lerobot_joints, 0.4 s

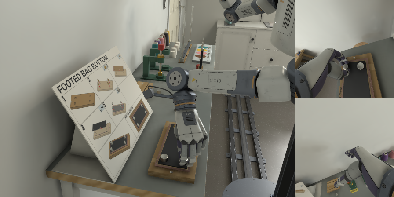R joints 39 63 4 117 -113 84 -91, 544 -362 459, 49 66 -57, 75 -65 -11, 96, tips 15 -12 123, 21 106 124, 4 106 125, -13 107 122, -28 104 102. L joints 54 54 -72 89 45 -106 138, 506 432 43, 0 1 -100, 24 -97 -1, 15, tips 16 -32 124, 23 -61 125, 6 -63 125, -10 -40 64, -22 -39 58. Torso joints 782. Base. Camera 576 1036 515, 5 -90 -43, -100 -6 2
{"right_j1.pos": 38.8, "right_j2.pos": 63.5, "right_j3.pos": 3.9, "right_j4.pos": 116.5, "right_j5.pos": -113.1, "right_j6.pos": 83.9, "right_j7.pos": -91.0, "right_grip.pos": 100, "right_thumb_x.pos": 14.9, "right_thumb_y.pos": -12.0, "right_thumb_z.pos": 123.1, "right_index_x.pos": 21.1, "right_index_y.pos": 105.6, "right_index_z.pos": 124.2, "right_middle_x.pos": 3.9, "right_middle_y.pos": 106.3, "right_middle_z.pos": 125.3, "right_ring_x.pos": -12.5, "right_ring_y.pos": 106.7, "right_ring_z.pos": 121.6, "right_little_x.pos": -28.1, "right_little_y.pos": 104.4, "right_little_z.pos": 102.2, "left_j1.pos": 54.3, "left_j2.pos": 53.6, "left_j3.pos": -72.5, "left_j4.pos": 89.2, "left_j5.pos": 44.9, "left_j6.pos": -106.3, "left_j7.pos": 137.6, "left_grip.pos": 15, "left_thumb_x.pos": 15.5, "left_thumb_y.pos": -32.2, "left_thumb_z.pos": 123.8, "left_index_x.pos": 23.5, "left_index_y.pos": -61.3, "left_index_z.pos": 124.6, "left_middle_x.pos": 6.1, "left_middle_y.pos": -62.6, "left_middle_z.pos": 124.6, "left_ring_x.pos": -10.0, "left_ring_y.pos": -40.1, "left_ring_z.pos": 64.1, "left_little_x.pos": -21.6, "left_little_y.pos": -39.2, "left_little_z.pos": 58.0, "t1.pos": 782.2, "forward.pos": 0.0, "left.pos": 0.0, "turn_left.pos": 0.0}

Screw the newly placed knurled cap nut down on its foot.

{"right_j1.pos": 39.2, "right_j2.pos": 63.5, "right_j3.pos": 3.6, "right_j4.pos": 116.4, "right_j5.pos": -113.1, "right_j6.pos": 84.0, "right_j7.pos": -91.0, "right_grip.pos": 100, "right_thumb_x.pos": 14.9, "right_thumb_y.pos": -12.0, "right_thumb_z.pos": 123.1, "right_index_x.pos": 21.1, "right_index_y.pos": 105.6, "right_index_z.pos": 124.3, "right_middle_x.pos": 3.9, "right_middle_y.pos": 106.3, "right_middle_z.pos": 125.3, "right_ring_x.pos": -12.6, "right_ring_y.pos": 106.7, "right_ring_z.pos": 121.6, "right_little_x.pos": -28.2, "right_little_y.pos": 104.3, "right_little_z.pos": 102.2, "left_j1.pos": 53.5, "left_j2.pos": 68.8, "left_j3.pos": -80.0, "left_j4.pos": 106.1, "left_j5.pos": 31.7, "left_j6.pos": -75.4, "left_j7.pos": 102.8, "left_grip.pos": 0, "left_thumb_x.pos": 16.7, "left_thumb_y.pos": -46.8, "left_thumb_z.pos": 118.8, "left_index_x.pos": 22.4, "left_index_y.pos": -55.1, "left_index_z.pos": 122.5, "left_middle_x.pos": 5.7, "left_middle_y.pos": -55.8, "left_middle_z.pos": 121.5, "left_ring_x.pos": -10.0, "left_ring_y.pos": -40.1, "left_ring_z.pos": 59.8, "left_little_x.pos": -20.3, "left_little_y.pos": -40.4, "left_little_z.pos": 55.1, "t1.pos": 781.3, "forward.pos": 0.0, "left.pos": 0.0, "turn_left.pos": 0.0}
